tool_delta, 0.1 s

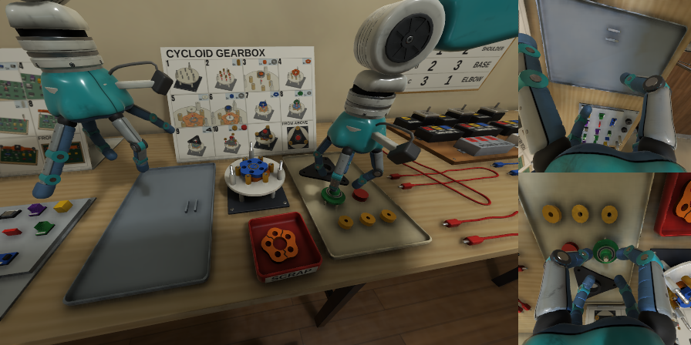R 158 215 262, 0 100 0, -82 0 58, 48, tips 0 -31 123, 31 0 123, 0 31 123, -30 0 123. L -215 155 232, -1 100 0, 91 1 -42, 62, tips 0 37 123, 96 0 108, 0 -38 123, -95 0 110. Base. Head -10 38. Camera 286, 0 62 79, 100 0 0

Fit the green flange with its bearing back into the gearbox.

R503499515500500500499i501500500m500501500r500500500 L500500500500500500499t500500500i500500500m500500500r498500498 B500500500
